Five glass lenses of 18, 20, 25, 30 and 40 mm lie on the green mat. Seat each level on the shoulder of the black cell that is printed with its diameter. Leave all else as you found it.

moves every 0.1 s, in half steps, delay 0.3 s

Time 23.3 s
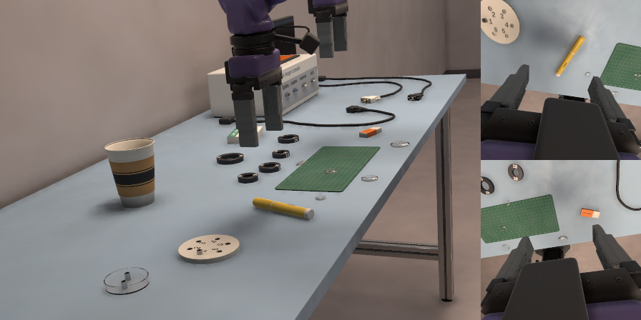C515 R544547611500600500540500592094e625488587 L502564506500600500540500592094e575488471

hold
R498502491
R495506479
R488518454501498502500
R479530428501494504500
R473544403503492508500
R469554384504488512460
R466564376505486514460
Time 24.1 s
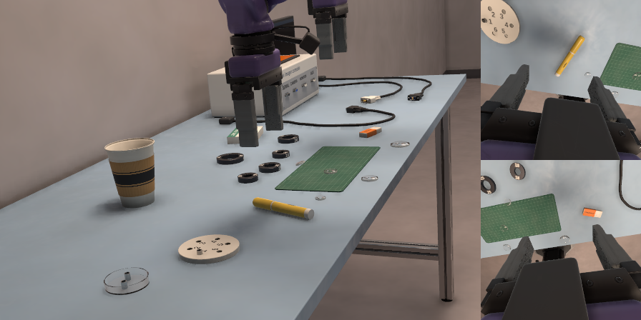C515 R543548607500600500540500592094e624488584 L502564506500600500540500592094e575488471

R466572373506482515473e493500450
R467582378505482516500e488506467
R469588381505480516500e485508486
R470594385503480518500e478514497
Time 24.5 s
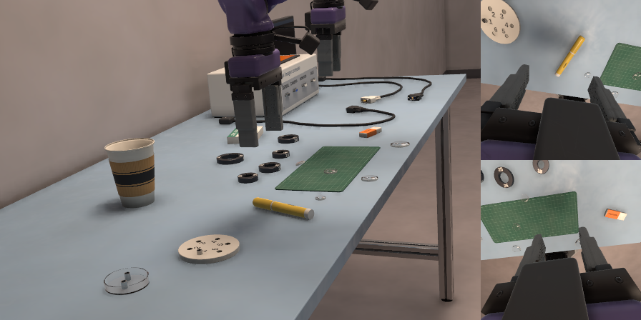C515 R538557589494600502534500594041e623488575 L502564506500600500540500592094e575488471

R471600390503480518500e468520501
R474602405502482516500e463526497
R479604421501486514500e458530501
R485590446501490512500e464528502
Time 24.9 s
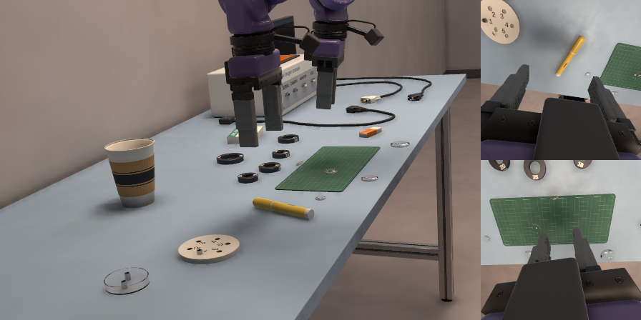C515 R534569572486599504525499597037e621489573 L502564506500600500540500592094e575488471

R491572467e471522501
R497546485e482514499
R498528494e489508498
R500514497e494504499
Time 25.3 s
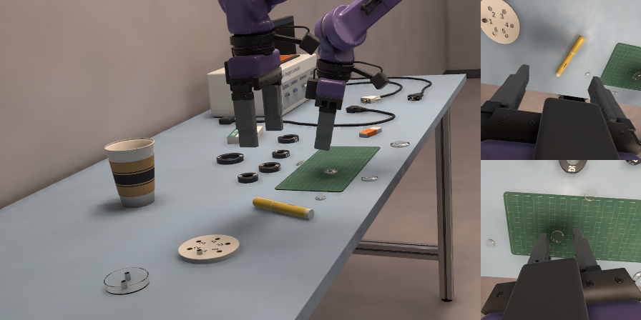C515 R530586559478597504517499599037e615493573 L502564506500600500540500592094e575488471

Re498502501
R500502500
hold
hold
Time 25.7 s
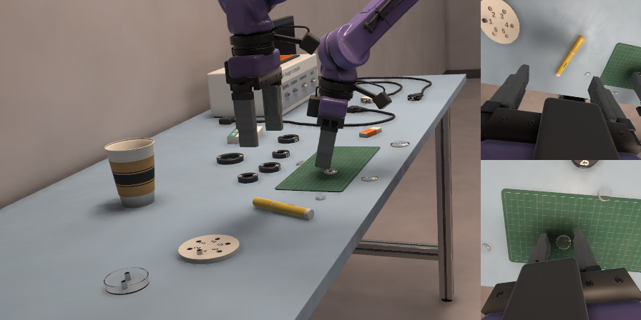C515 R529592557476597504516500599037e612495573 L502564506500600500540500592094e575487471

R501508502
R502514503
R504516502
R501512502
hold
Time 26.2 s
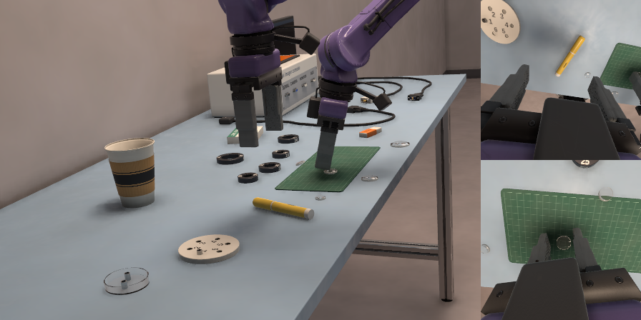C515 R529593557476597504516500599037e612496573 L502564506500600500540500592094e575488471

R500504500498498501500
hold
R501502502500500500496
R501500502500500500500
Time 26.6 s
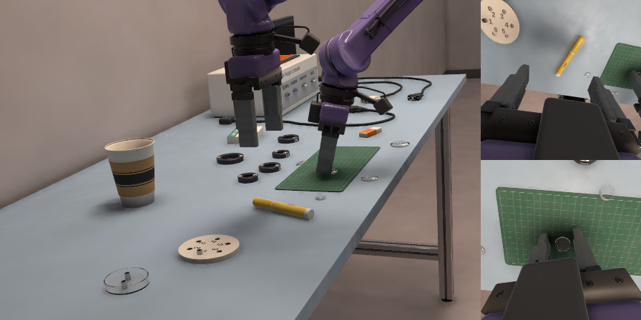C515 R529595557476597504516500599037e611496573 L502564506500600500540500592094e575488471

hold
hold
hold
R500500500500500500496
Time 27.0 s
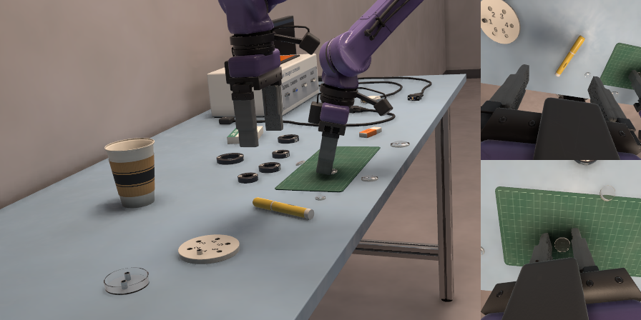C515 R530595557476597504515500599033e611496573 L502564506500600500540500592094e575488471

hold
R500500500500500500471
hold
hold
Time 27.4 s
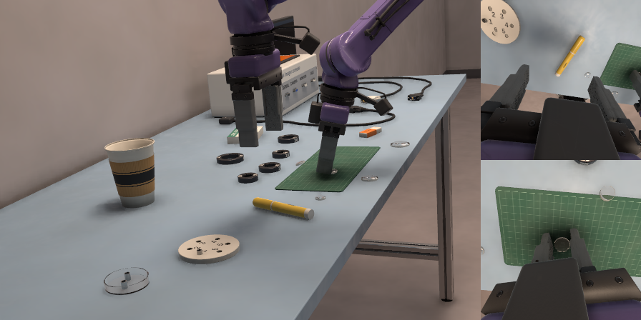C515 R530595557476597504515500599029e611496573 L502564506500600500540500592094e575488471

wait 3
R497488502
R488474507
R464462522
R436458537
R407466556
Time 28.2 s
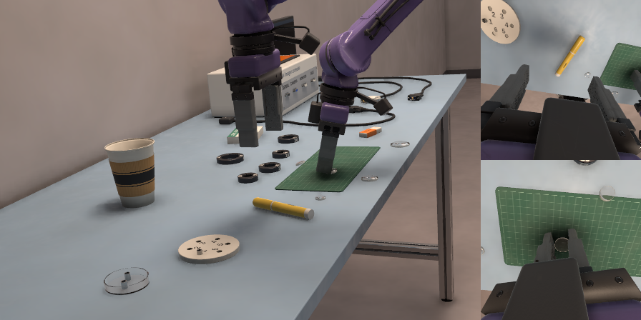C515 R529594557476597504515500599024e611496573 L502564506500600500540500592094e575488471

R390480566
R390498566
R399512562
R424522546
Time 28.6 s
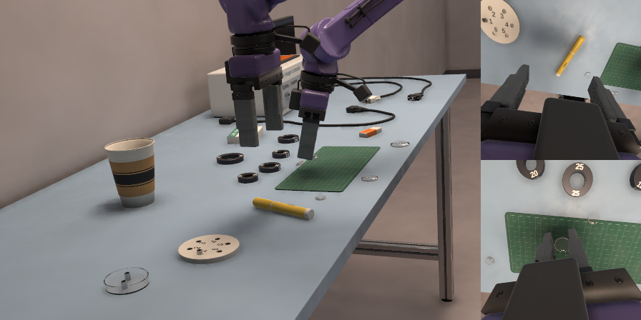C515 R517588564477597503515500599024e606502578 L502564506500600500540500592094e575488471

R450526530
R473522515
R488514507
hold
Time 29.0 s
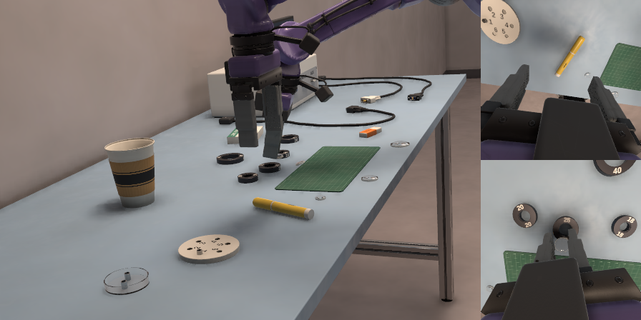C515 R503590573477597503515500599024e597515580 L502564506500600500540500592094e575488471

R500504500
hold
hold
R500500500
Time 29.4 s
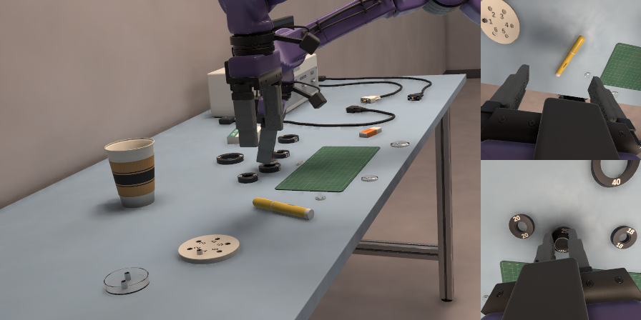C515 R502592574476597504515500599024e595517580 L502564506500600500540500592094e575488471

hold
R498502501
R495506504
R495508506
R496508505
hold
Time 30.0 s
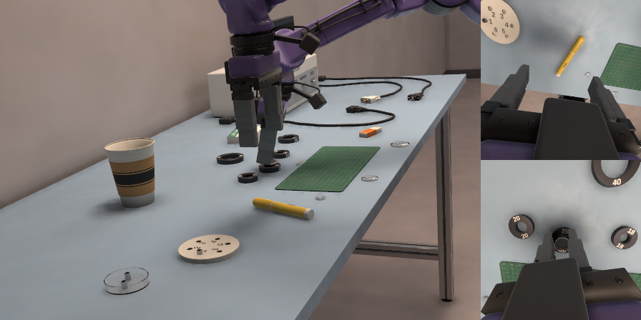C515 R501593574476597504515500599024e595517580 L502564506500600500540500592094e575488471

R500504500
R500504500
hold
hold
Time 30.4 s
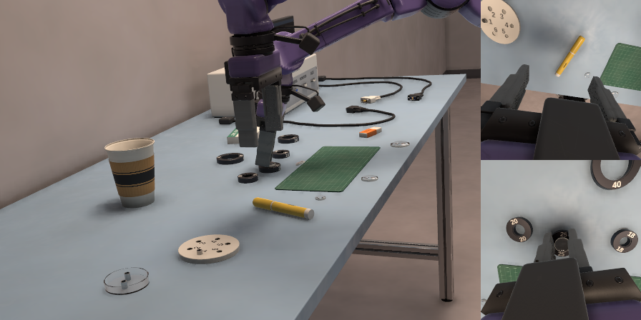C515 R501594575476597504515500599024e595518581 L502564506500600500540500592094e575488471

R500502500500500500510
R500502500500500500508
hold
hold
R502500499
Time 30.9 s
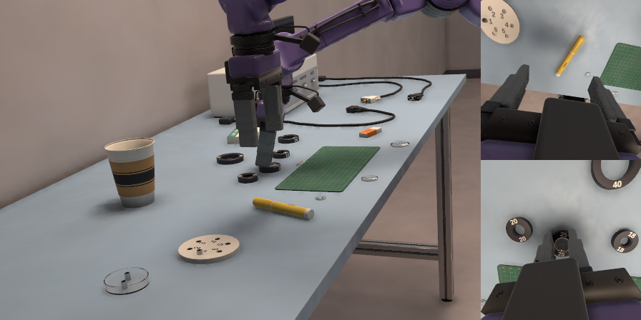C515 R501594575476597503515500599034e595518581 L502564506500600500540500592094e575488471

R506492501
R514486502501498502500
R532478506500496507500
R553476508501492512500
R572482509501490514500
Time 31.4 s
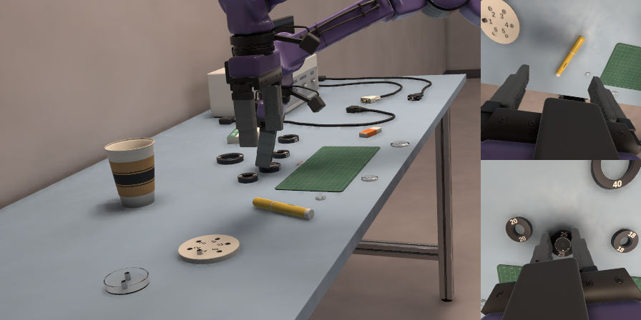C515 R501594575476597504515500599032e595517581 L502564506500600500540500592094e575488471

R577494510502488513500
R563504508500490510500
R545512507500492507500
R524512505500496503500
